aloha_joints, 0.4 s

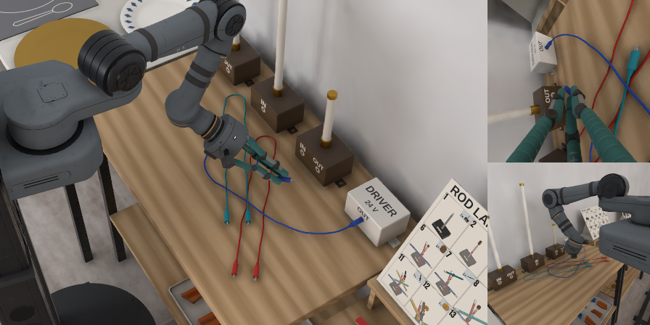R joints -6 -16 91 129 69 -95 -89, 566 -42 67, 67 -42 -62, -72 -56 -40, 15. Torso joints 893. Base. Camera 46 -1121 1523, 24 60 -76, 93 -36 1
[-0.112, -0.285, 1.586, 2.244, 1.212, -1.652, -1.556, 0.11, 0.893, 0.000, 0.000, 0.000]

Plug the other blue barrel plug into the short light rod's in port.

[0.028, -0.394, 1.682, 2.321, 1.157, -2.040, -1.479, 0.00, 0.893, 0.000, 0.000, 0.000]
